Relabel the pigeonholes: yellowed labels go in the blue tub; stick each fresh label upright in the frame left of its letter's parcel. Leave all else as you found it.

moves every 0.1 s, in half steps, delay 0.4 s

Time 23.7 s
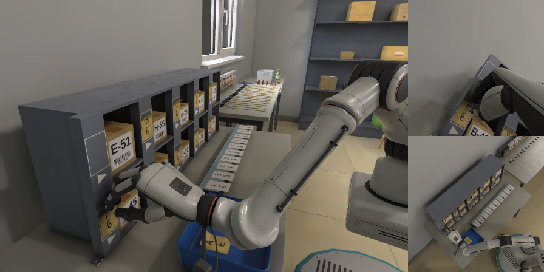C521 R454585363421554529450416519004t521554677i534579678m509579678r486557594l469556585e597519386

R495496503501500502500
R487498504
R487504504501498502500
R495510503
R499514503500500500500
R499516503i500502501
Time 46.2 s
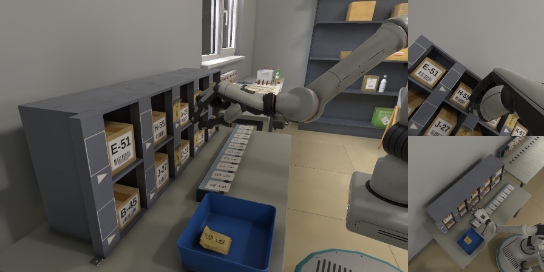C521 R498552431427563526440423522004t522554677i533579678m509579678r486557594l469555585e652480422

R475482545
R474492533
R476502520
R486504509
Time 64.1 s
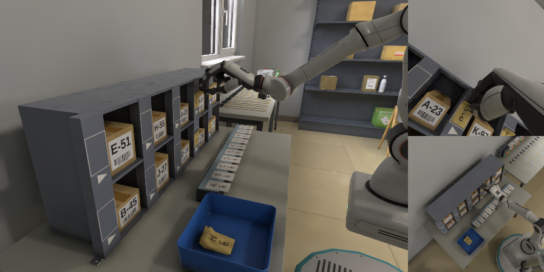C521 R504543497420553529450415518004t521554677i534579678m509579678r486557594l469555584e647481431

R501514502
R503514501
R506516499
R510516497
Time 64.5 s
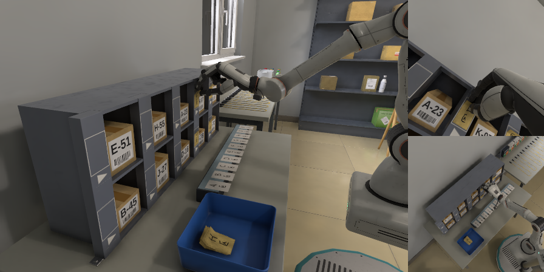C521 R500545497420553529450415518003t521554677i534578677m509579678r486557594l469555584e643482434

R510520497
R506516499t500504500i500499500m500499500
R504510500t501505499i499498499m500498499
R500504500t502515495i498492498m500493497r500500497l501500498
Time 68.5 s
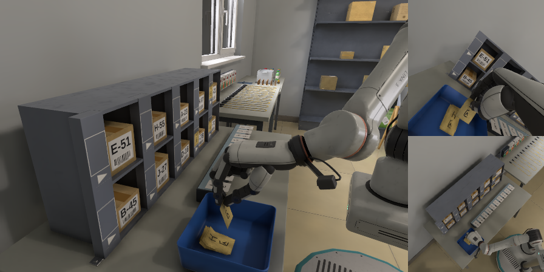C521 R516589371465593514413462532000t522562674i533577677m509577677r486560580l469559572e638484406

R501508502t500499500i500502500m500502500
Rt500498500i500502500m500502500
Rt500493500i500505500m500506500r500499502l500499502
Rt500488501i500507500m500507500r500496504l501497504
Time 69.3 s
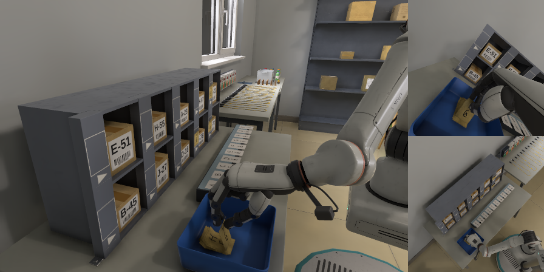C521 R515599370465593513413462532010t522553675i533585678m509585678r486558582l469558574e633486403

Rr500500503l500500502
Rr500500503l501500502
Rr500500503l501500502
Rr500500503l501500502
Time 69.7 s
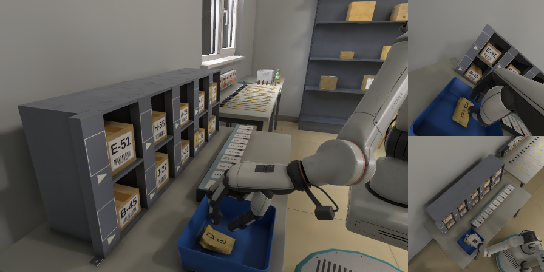C521 R516599370465593513413462532019t522546676i533587678m509587678r486557589l469556580e634486403

Rl500500502
R498490505
R490476511
R488468530t500503500i500496500m499495500
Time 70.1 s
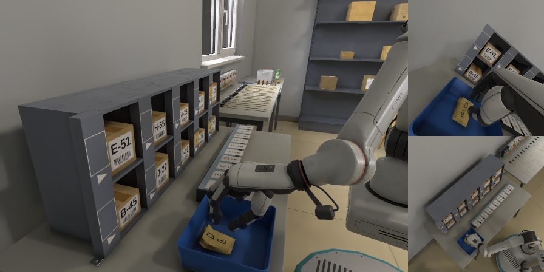C521 R516599370465593513413462532019t522546676i533587678m509587678r486557593l470556583e634486403

R490468558500500504500
R495474582502500508500t500503500i500496500m500495500
R501484595504500513500t500503500i500496500m500496500
R504490600506500517500i500496500
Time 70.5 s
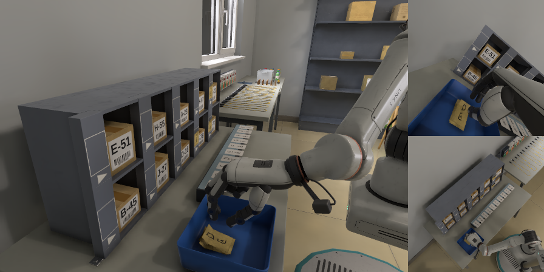C521 R514595373465593513413462532018t522547676i533586678m509586678r486557594l469556584e635485405

R503492603506502517500t499503500
R503490603508502516500t499499500i501500500
R505492602508500516500t500507498i500497499m500496498r500500498l501500499
R506490604508500516500t500501500i500500501m501500500r499500500l501500501
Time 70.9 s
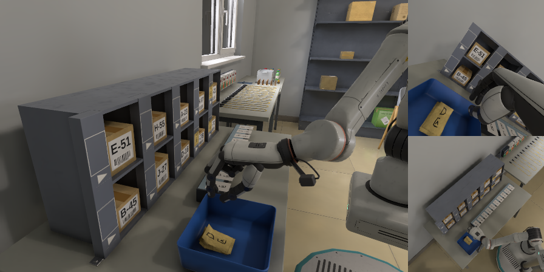C521 R512591393457589515416454530008t522551676i533580678m509580678r486557594l469556584e641482413

R503492603508502516500t501504499i499498499m500498499l501500500
R503490603508502516500t501511497i499494498m499495498r500501497l500500497
R503492603506502517500t500498501i500500499m500501501r501500500l500499500
R505492602506502517500t500503499i500498500m500499500r500500499l500500499
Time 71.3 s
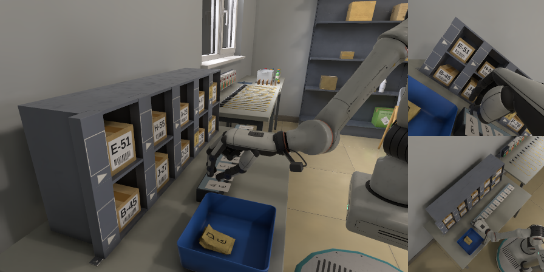C521 R512589415447583519422444528001t521555675i534578678m509577677r486557593l470556584e644481418

R504492605508502516500t499494502i501504501m501504502r500500502l501500502
R504490605509500518500
R504492605508500516500
R504494605508502516500m500501500l500500501
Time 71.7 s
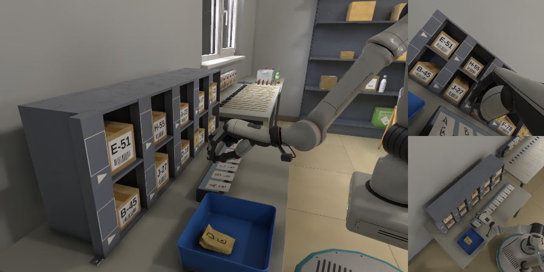C521 R511587438437575522430434526000t522557675i533576677m509577677r486557592l470555583e642481422

R503492603508502516500
R505492602506502517500
R503492598506502517500
R502496592507502514500
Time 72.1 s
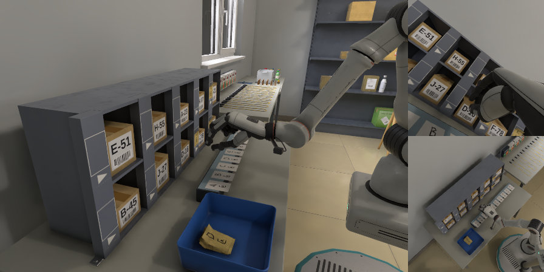C521 R511585461429565525438424522004t521554676i534580678m509579678r486557593l470556584e636483429

R498496574505502511500
R494498561
R487502555
R481506543501502502500
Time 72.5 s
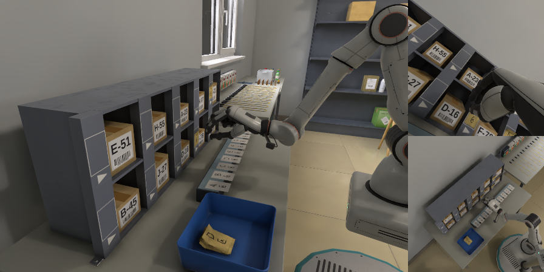C521 R510583483422556528448417519005t521553676i534580678m509579678r486557593l470556585e628487439

R479508526
R484506512
R494502505
R500498500
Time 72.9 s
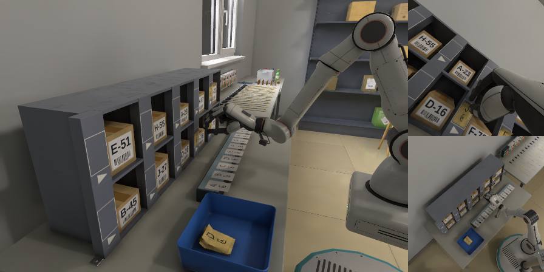C521 R506584495420553528450415518005t521553676i534580678m509579678r486557593l470556585e624491446

hold
hold
hold
hold
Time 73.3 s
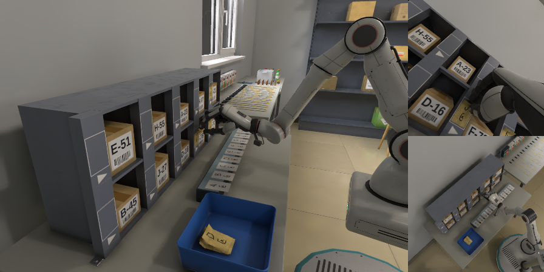C521 R504585496420553529450415519005t521553676i534580678m509579678r486557593l470556585e621493447

hold
hold
R502498499
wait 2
R486500502
R472502507
R478508506
R495510503
R500514500i500501501
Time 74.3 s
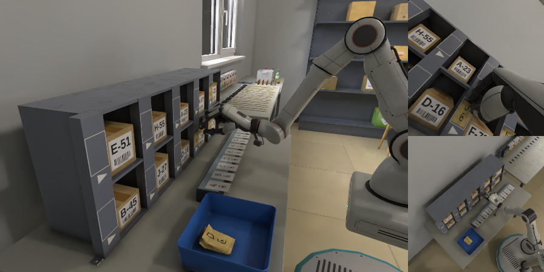C521 R504585496420553529450415519005t521553676i534580678m509579678r486557593l470556585e620493448

R500516500
R506514499i500501501
R510516497
R508518498501500497500m499499500
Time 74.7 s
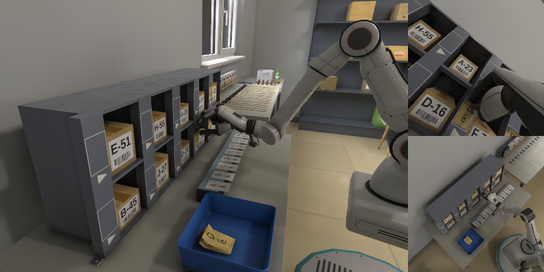C521 R500587497420553529451415518004t521553676i534578677m509579677r486557594l470556585e618495449

R508514498t500502500m499500500
R504510500t500504501
R502506499t500504500
R500502500t500505500
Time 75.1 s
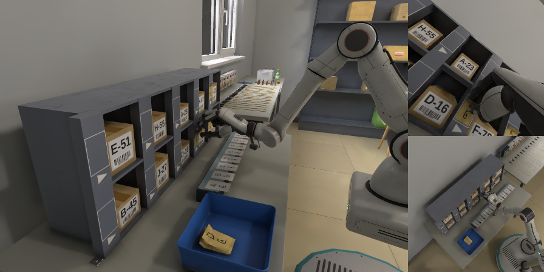C521 R501590497420553529451415518006t521553676i534580679m509580678r486557594l470556585e617496450

Rt501507497i499494498m500495498r500500499l500500499
Rt502519492i498488496m500489495r500500496l501500496
Rt504530486i496482493m499484492
R505500497t504532484i496481492m499483491r500500496l501501496
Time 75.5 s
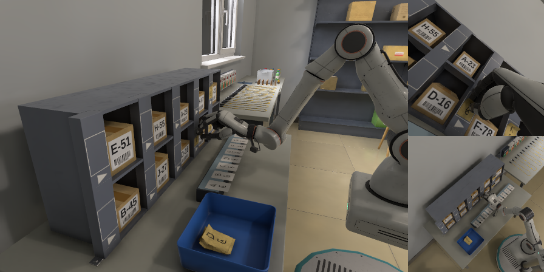C521 R501592497420553529450415518002t521557677i534581679m508581678r486557594l470556585e616497450

R513500496t504531485i496481492r500500496l501501496
R521502492r500500496
R528488484r500501496l500501497
R535478472r500501496l500501497
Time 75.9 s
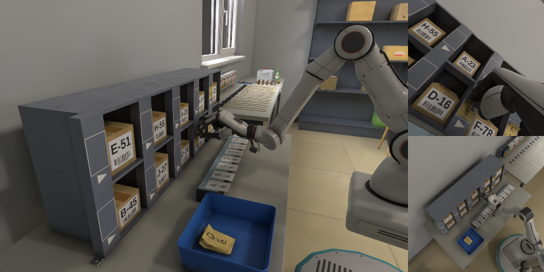C521 R501591497420553529450415518000t521562675i534578678m508578677r486557590l470556581e616497450

R528472449498500496500
R515468426496500491500r499501496l500501497
R507466408494500487500
R503468401493500486500
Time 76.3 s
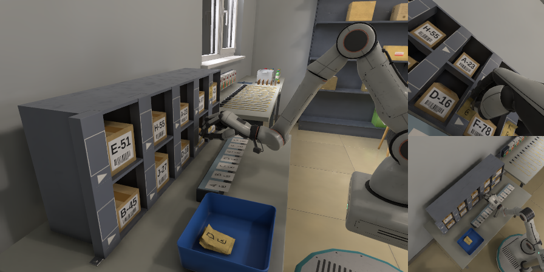C521 R506591494421553529450415518000t522563674i534578678m509578677r486558585l470557577e620494448

R503472396495498485500t504529486r500502499l500501499
R504478398495498485500
R503482396493500486500
R502484394493500486500r499502499
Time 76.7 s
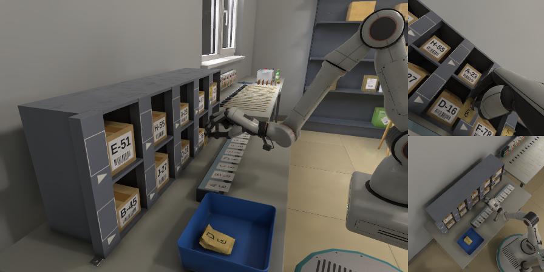C521 R510585477425559528444420521000t522563674i534578678m509578677r486559581l469559573e631485434

R503486396493498486500
R503488396492498484500
R502490399494498483500
R501492395495498485500
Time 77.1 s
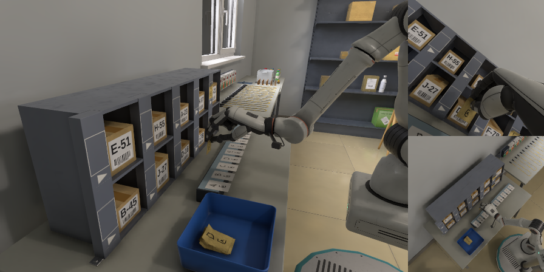C521 R511581454432569526436427524000t522563674i534578678m509578677r486560580l469559573e644481424

R502494397493498486500
R503494396492498484500
R503496396492498484500
R501498395493500486500
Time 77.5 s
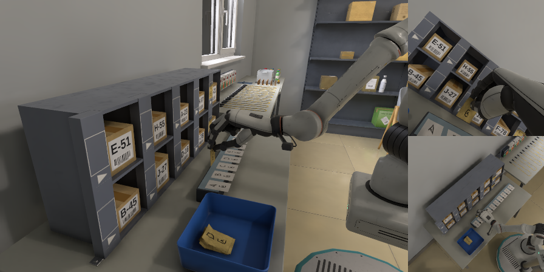C521 R512579431441577523428436527000t522563674i534578678m509578677r485561579l469560572e651480421

R502502397493500486500
R502504399492498484500
R502510399492498484500
R501518402492498484500
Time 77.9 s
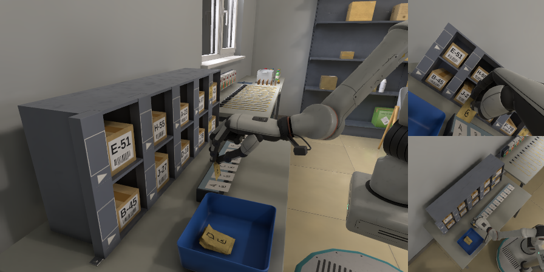C521 R514579407449584519421446529000t522563674i534578678m509578677r485561579l469560572e651480418

R500530413494500487500
R501540433496500491500
R502554457
R503560479497498499500t503522491i496486495m499487494
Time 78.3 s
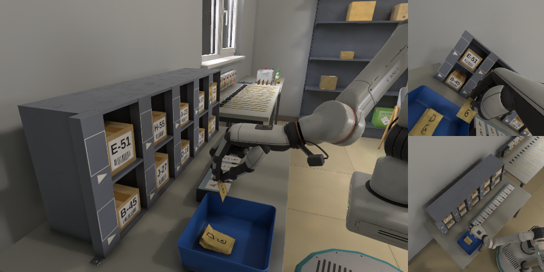C521 R515581384460590515415457531000t522563674i534578678m509578677r485561579l469560572e644481412

R501552493t501507497i499495498m499496498
R500538500t500499500i500501500m500501500
R501520502t500499500
Rt500499500i500502500m500502500
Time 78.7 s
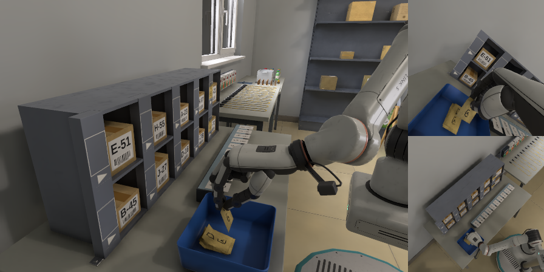C521 R516592370465593514413462532000t522563674i534578678m509578677r485561579l469560572e636485405

R503500501t500498500i500502500m500502500
Rt500493500i500506500m500506500r500499502l500499502
R501500502t500488501i500507500m500507500r500500505l500500504
Rt500489501m500505500r500499506l501498505
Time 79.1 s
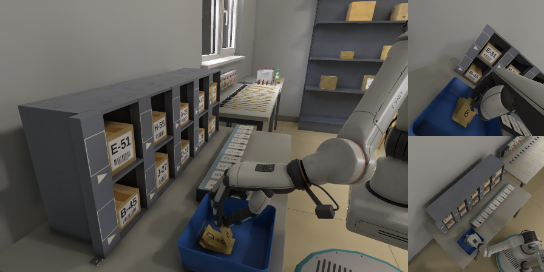C521 R516599370465593513413463532000t521560675i534579678m509580677r485561579l469560572e634486403

Rt500493501m500501500r500499504l502497508
Rt500497501i499500500r501496506
R502498504r500497505l501499505
Rr500498505
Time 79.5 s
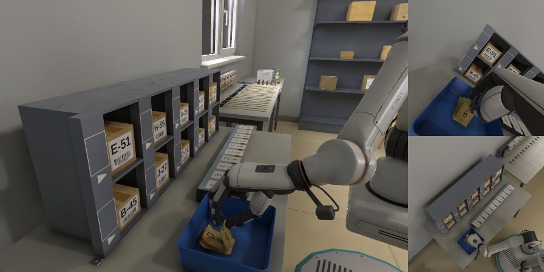C521 R516599370465593513413463532014t521551675i534586678m509587677r485561583l468559575e634486403

Rl500500502
Rr500500503
hold
hold
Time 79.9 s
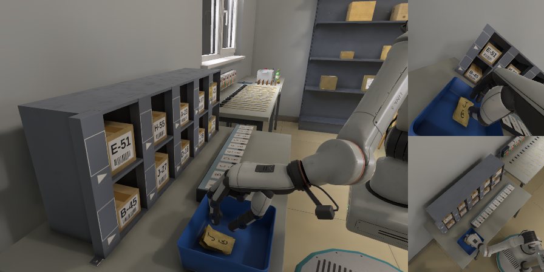C521 R516599370465593513413463532019t521546677i533587678m509587677r486557590l470556583e634486403

R495482507
R489464519t500503500i500498500m500498501
R491456542501502502500t500505500i500495500m500496501
R497456568502502504500t500505500m500495500
R505460589502500508500t500505500i500495500m500494500
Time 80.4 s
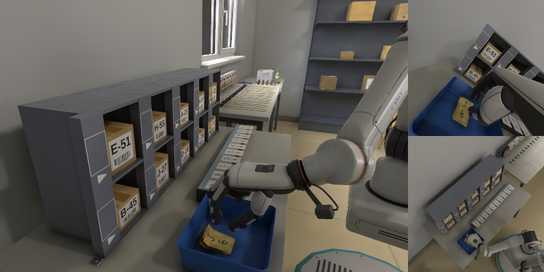C521 R516599370465593513413463531019t521546677i533587678m509587677r486557594l469556585e634486404

R512464599503500512500t500504499i500498500m499497499
R515468600505500511500t501515495i499493498m499493497r500501497l501500497
R513466600505500511500t500503499i500498499m500498499r500501500l501500500
R513468600505502511500t501508497i499495498m500495498r500500498l501500498
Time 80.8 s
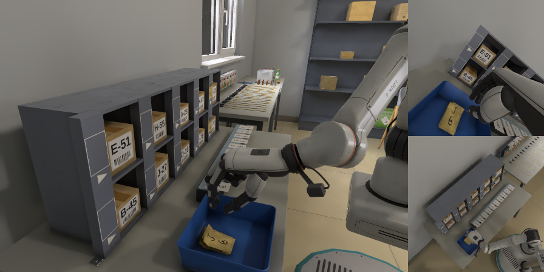C521 R513590381463592514414461532010t521551677i533582678m509582678r486557594l469556585e641482411

R515468601506502513500t501512496i499493498m500493498r500500496l500500496
R515468600506502513500i499494498l501500496
R514466602505502511500t499492503i501503501m500505502r500500503l500499503
R513468600505502511500m500505502r500500503l500500502
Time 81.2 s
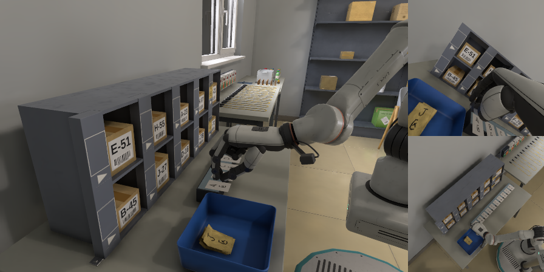C521 R515582404456588516417453530000t522560674i533577677m509577676r486557593l470556583e652480419

R515468600506500513500r500500503l500500503
R515468601506500513500i500501501r500500502l500500502
R515468600505502511500
R512466599505502511500
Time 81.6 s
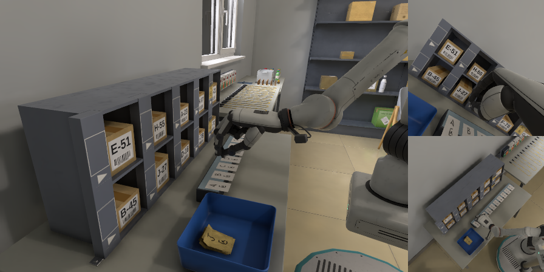C521 R517575426448584519421445529000t522559675i533577677m509577677r486557591l470555582e662479423

R514466602506502513500
R514466602506500513500
R514468602506500513500
R513468600505502511500
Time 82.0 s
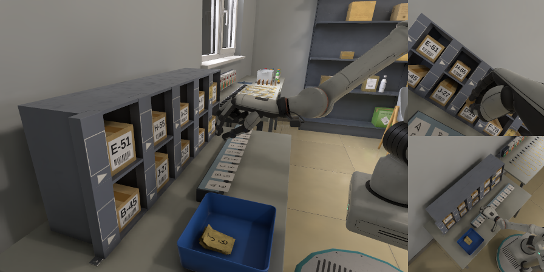C521 R519568448442578521426438527004t521554676i534579678m509579678r486557594l469555585e668479422

R512468599505502511500
R514468602506502513500
R514468602506500513500
R514470598505500511500
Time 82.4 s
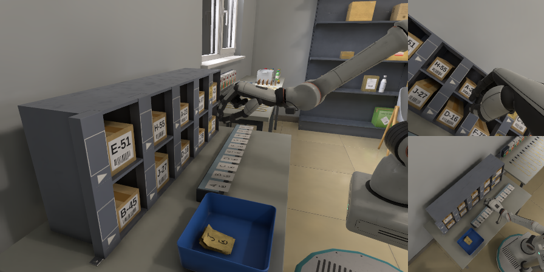C521 R521561471435572523432431525004t521554677i534579678m509579678r486557594l469555585e666479420

R515468600505502511500
R515468600505502511500
R513468600505502511500
R513468600506502513500
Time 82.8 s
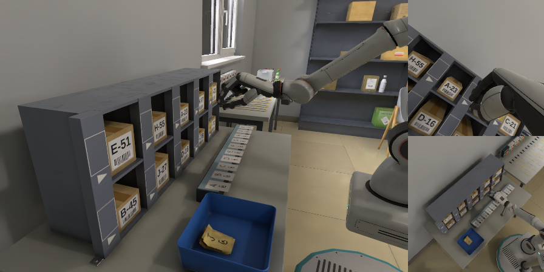C521 R523554493429566525438425522004t521554677i534579678m509579678r486557594l469555585e659479424

R512470594506502513500
R510474586504502509500
R505480571503502507500
R497486559
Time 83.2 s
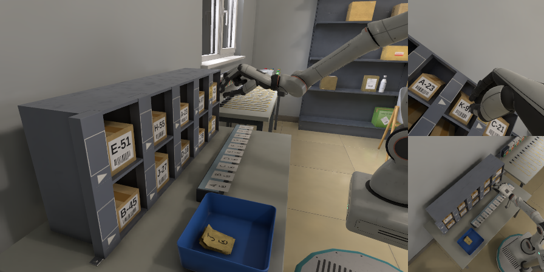C521 R524547516424559527444419520004t521554677i534579678m509579678r486557594l469555585e652480433

R489492552
R482500536
R479504521
R486504507
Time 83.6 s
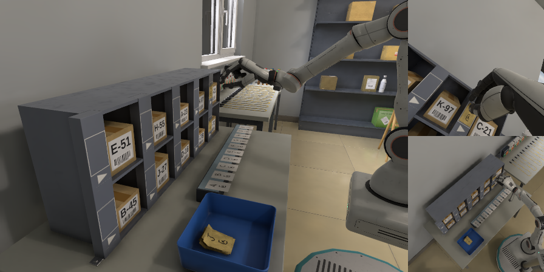C521 R525542534421553529450416518004t521554677i534579678m509579678r486557594l469555585e646483443

R496500500
hold
R502498499
hold
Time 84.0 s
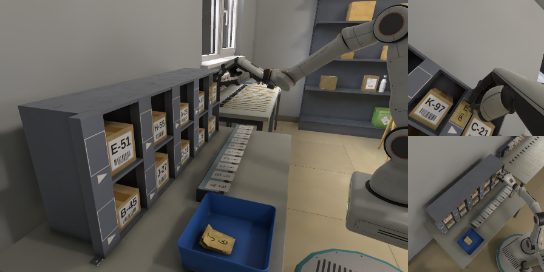C521 R521542541421553529450415518004t521554677i534579678m509579678r486557594l469555585e643485448

hold
hold
hold
R503498496
hold
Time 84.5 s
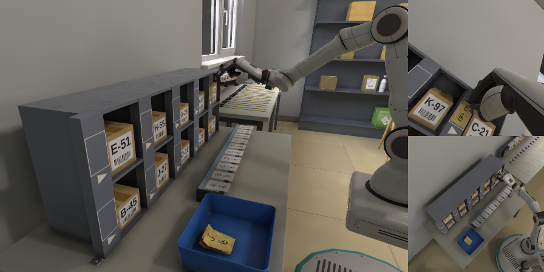C521 R520542541421553530450415518004t521554677i534579678m509579678r486557594l469555585e643485448

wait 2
R484502503498498501500
R469506508
R475512508
R492512502
R501512497
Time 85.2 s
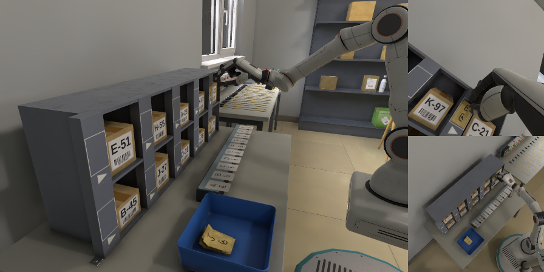C521 R520542541421553530450415518004t521554677i534579678m509579678r486557594l469555585e642485449

R501514497i500501500
R505516497
R509516496
R509520496m500498499
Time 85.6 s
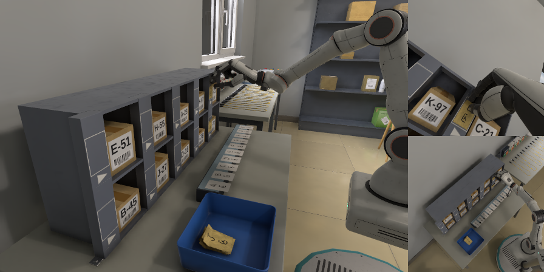C521 R516545542420553529450415519004t521554677i533579678m509579678r486557594l469555585e639487452

R505516497t500503500
R504510498t500505500
hold
R499502498t501502499i500498499m500498499
